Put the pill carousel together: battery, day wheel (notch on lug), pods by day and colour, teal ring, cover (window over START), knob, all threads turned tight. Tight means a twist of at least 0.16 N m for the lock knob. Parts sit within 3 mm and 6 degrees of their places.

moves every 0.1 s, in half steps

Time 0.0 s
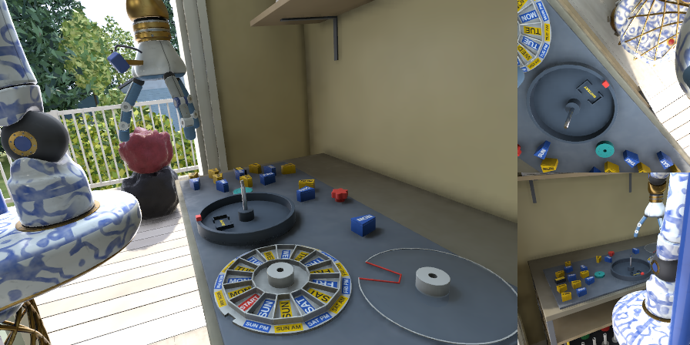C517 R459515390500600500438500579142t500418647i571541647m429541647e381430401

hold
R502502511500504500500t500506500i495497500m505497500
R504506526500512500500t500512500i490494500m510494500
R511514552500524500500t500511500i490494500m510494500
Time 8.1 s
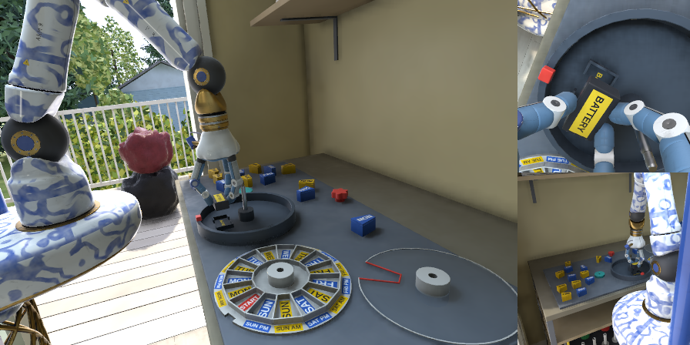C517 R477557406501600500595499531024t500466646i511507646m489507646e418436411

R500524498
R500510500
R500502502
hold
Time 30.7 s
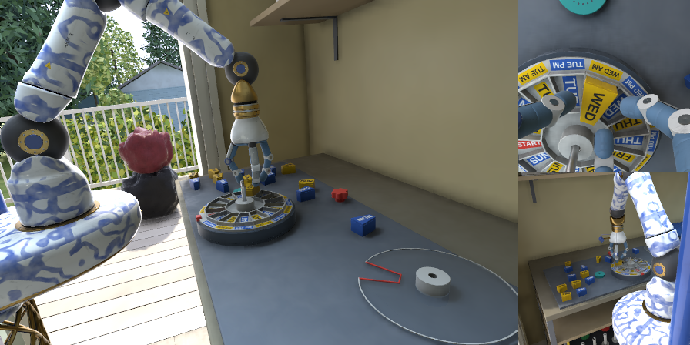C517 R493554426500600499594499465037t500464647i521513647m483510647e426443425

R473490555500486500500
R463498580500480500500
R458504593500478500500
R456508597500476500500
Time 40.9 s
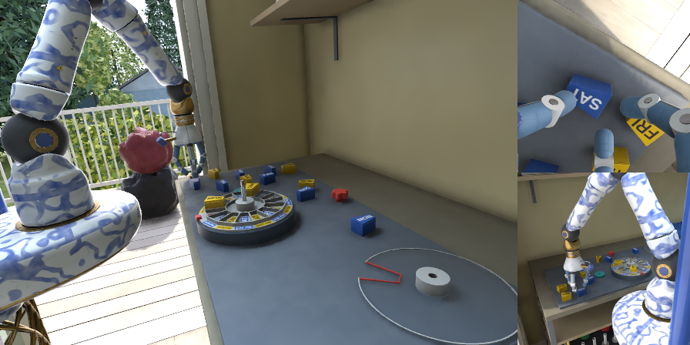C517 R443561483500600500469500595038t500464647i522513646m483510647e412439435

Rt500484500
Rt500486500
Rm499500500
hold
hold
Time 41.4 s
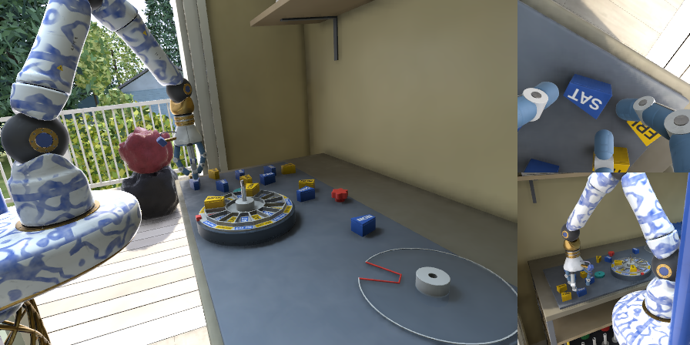C517 R443561483500600500469500595047t500448647i518511646m482511647e412439435

hold
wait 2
R500510500
R500522498
R500526498
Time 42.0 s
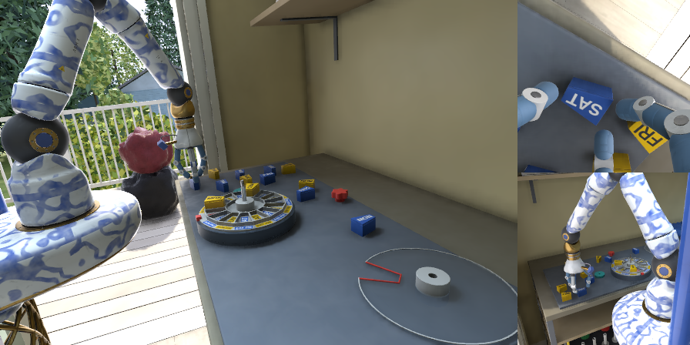C517 R443564483500600500469500595047t500448647i518511646m482511647e413440436

R500524500
R498516500
hold
hold
hold
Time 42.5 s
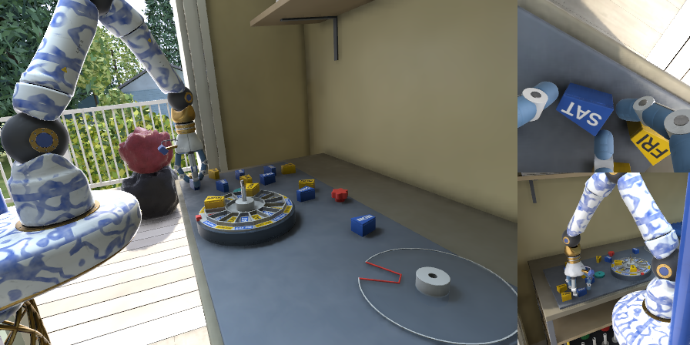C517 R443567483500600500469500595047t500448647i518511646m482511647e414442438

Rt500507500i494496501m506496500
hold
Ri495497500
Rt500504499i497498499m504498499
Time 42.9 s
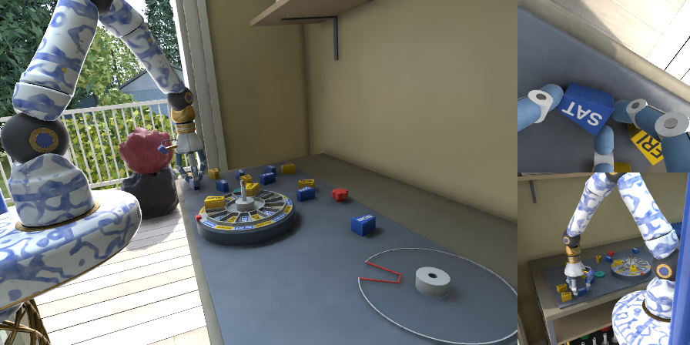C517 R443567483500600500469500595037t500452647i513508647m486508647e414442438

Rt500506499i496497498m506497498
Rt500508499i495496497m507496498
Rt500509500i494495498m507494498
Rt500511500i495495498m505493498
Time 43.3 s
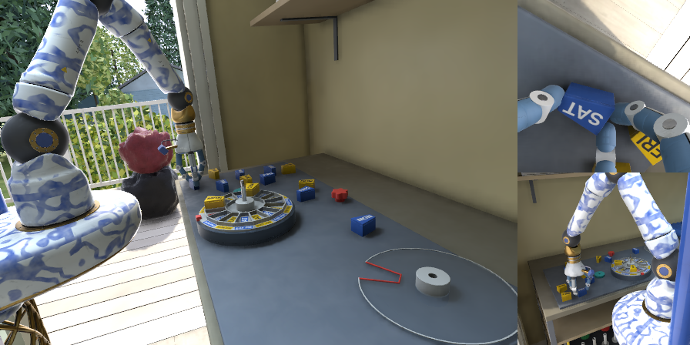C517 R443567483500600500469500595032t500454647i511507647m490508647e414442438

Rt500511499i495494497m503492497
hold
hold
R500496500
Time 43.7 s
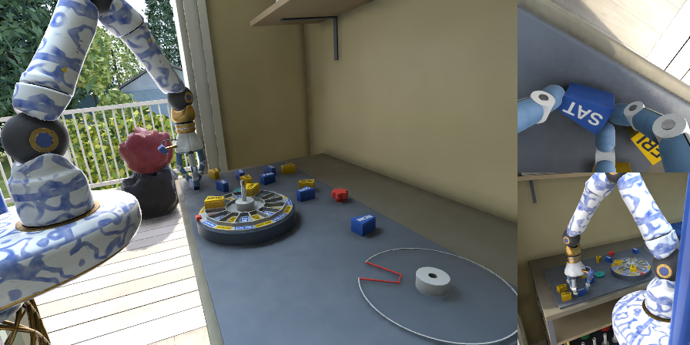C517 R443567483500600500469500595032t500454647i510507647m490508647e414442438

R502492498500502500500
R507486487500514500500
R512480472500530500500
R522474448500554500500
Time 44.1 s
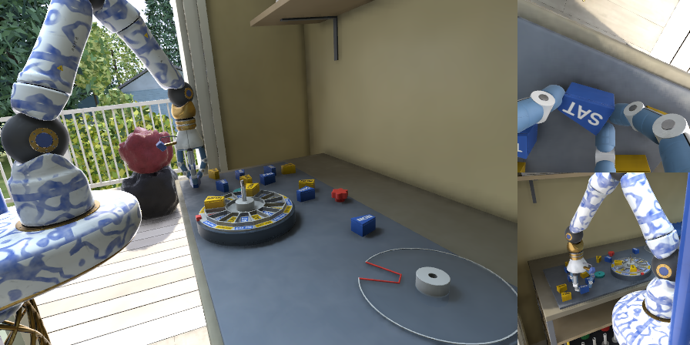C517 R445563478500600500486500599032t500454647i510507646m490508647e412440436

R533468427500576502500
R538466414500588502500
R541466411500594500500
R541466411500594500500
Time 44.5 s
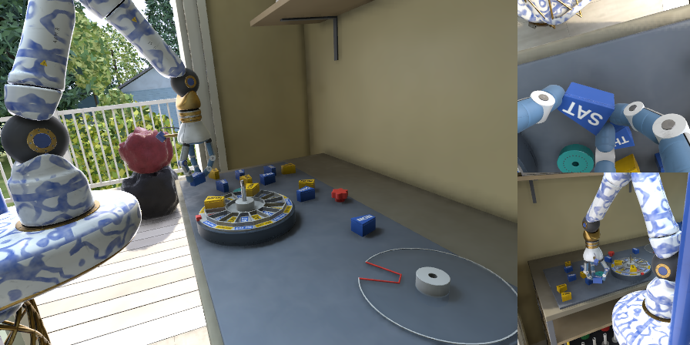C517 R453557462500600501544499590032t500454647i510507646m490508647e408435426

R541468411498594502500
R541468411498594502500
R541470411498594500500
R539474410498594500500
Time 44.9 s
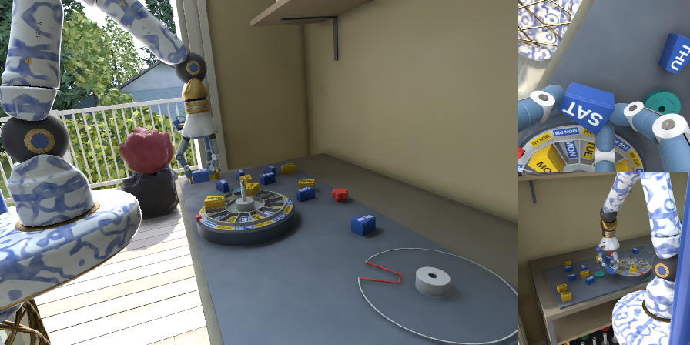C517 R462550442500600501593500537032t500454647i510507646m490508647e406433418

R541480411500594500500
R541488411500594500500
R539494410498594502500
R539498410498594502500
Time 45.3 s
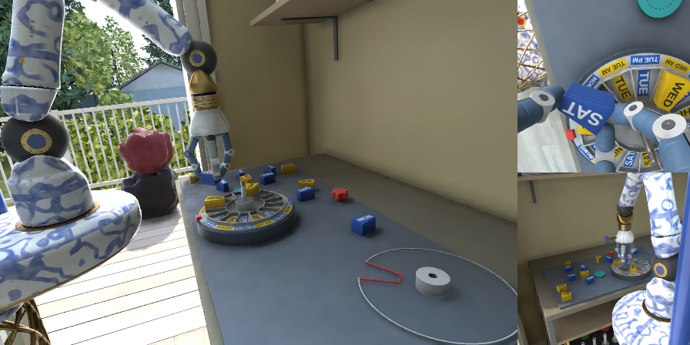C517 R472547422499600501594501465032t500454647i510507646m490508647e408433415

R541498411498594500500
R541500411498594500500
R538502412498592500500
R538510414498590500500
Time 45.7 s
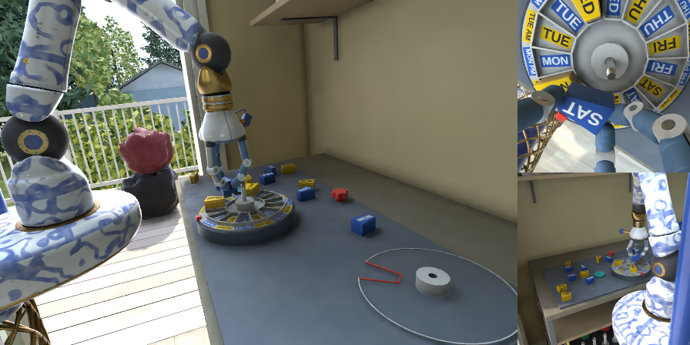C517 R482547400500600500539501408032t500454647i510507646m490508647e416436416

R535516420498584500500
R526514440498562498500e541522509
R514510464498538498500
R505506485500518498500
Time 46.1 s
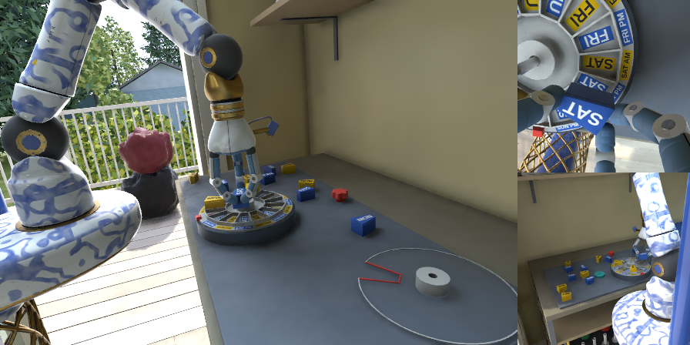C517 R487550388500600500499500400032t500454647i510507646m490508647e426440417

R503502497500504500500
R500500500
hold
R500502500
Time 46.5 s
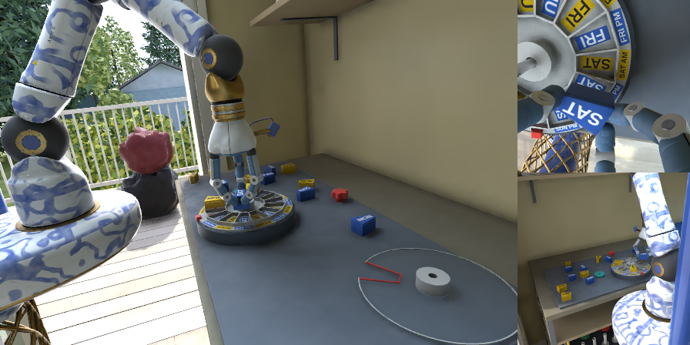C517 R487550388500600500497500400032t500454647i510507646m490508647e426441417

R502512500500498502500
R502524500501498506500
R502528500
R500526500
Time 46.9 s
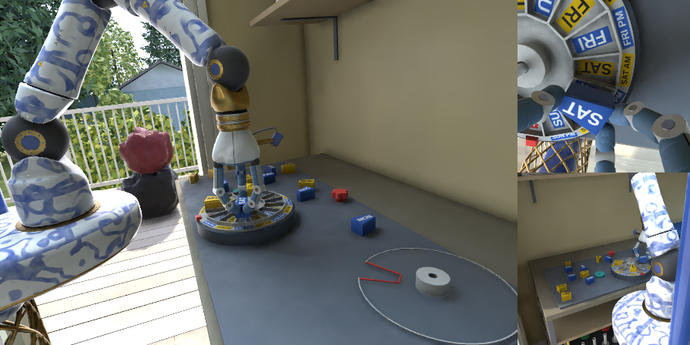C517 R487555388497600500498500400032t500454647i510507646m490508647e430443418

R498520500
R500514500
R500508500
R500506500
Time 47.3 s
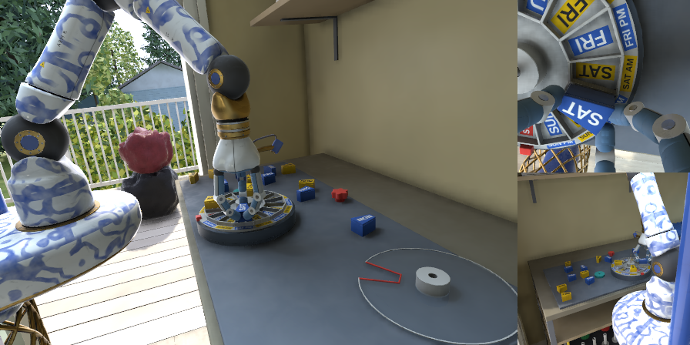C517 R487558388497600500498500400032t500454647i510507646m490508647e432444418

hold
hold
hold
Rt500488499i506504499m494504499
Rt500481498
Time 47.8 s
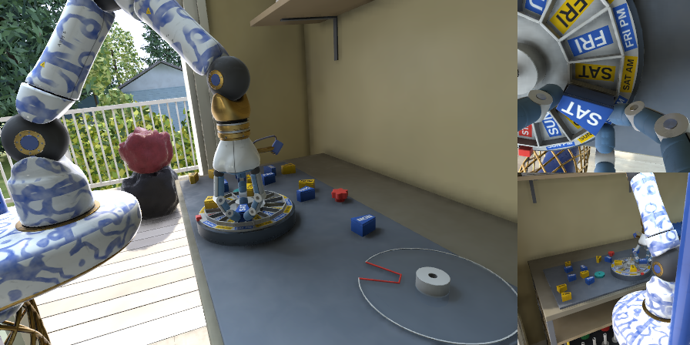C517 R487559388497600500498500400034t500452647i511508646m489508646e432445418

Rt500477497i506504499m494504499
Rt500496500i506503501m494503501
Rt500507501i503501501m497501501
Rt500516502i501500501m499500501
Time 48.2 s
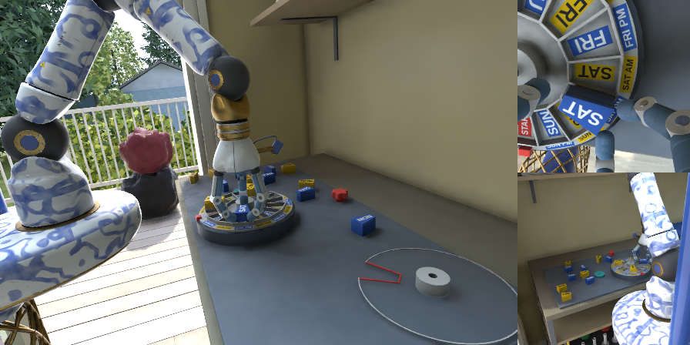C517 R487558388497600500498500400052t500441646i518512646m482512646e432445418

Rt500512501
Rt500503500m500499500
Rt500497499i500499500
hold
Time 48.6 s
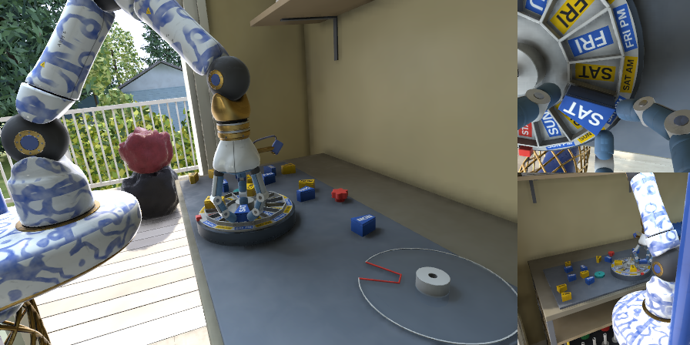C517 R487558388497600500498500400046t500450647i518511646m482511647e432445418

Rt500498500
hold
R500498500t500499500
R500490500
R500476500
R497456503500498500500
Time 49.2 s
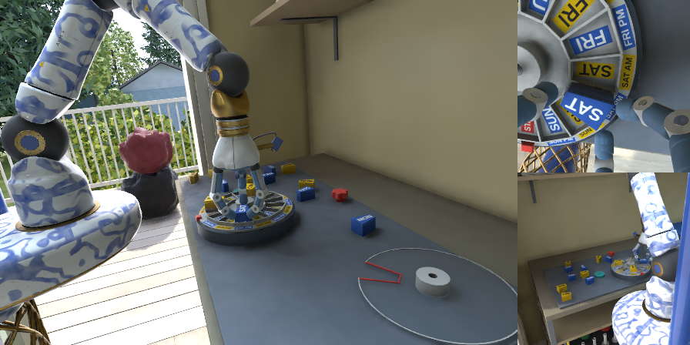C517 R487556388498600500498500400047t500448647i518511646m482511647e431444418

R495438511500490500500
R491428533500472500500
R485428556500450502500
R478444577500432502500
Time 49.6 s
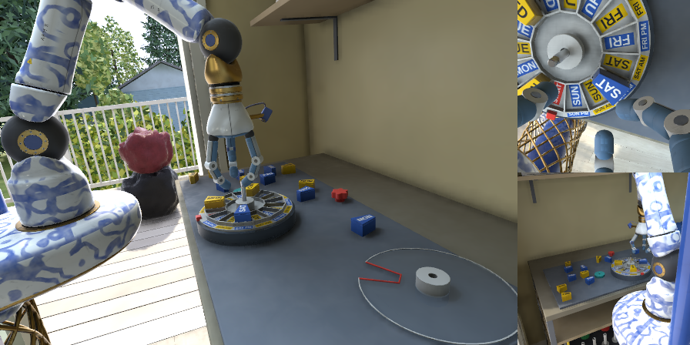C517 R485541395498600499520500402047t500448647i518511646m482511647e419437417

R476464589500420500500
R474482595500414500500
R474494595500414502500
R474502595502414502500
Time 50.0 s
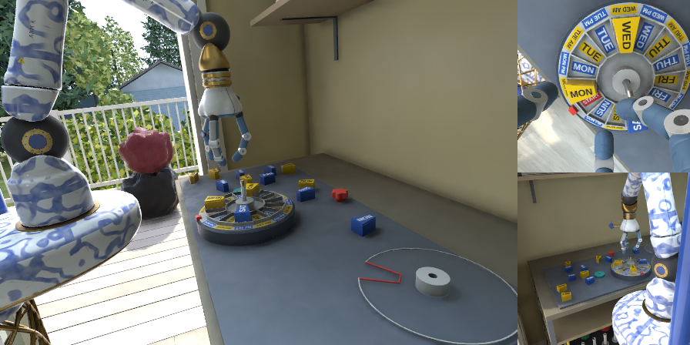C517 R479536415499600497575499434047t500448647i518511646m482511647e409433416

R474508595502414502500
R475516593502416500500
R476522595502416500500
R476526595502414500500
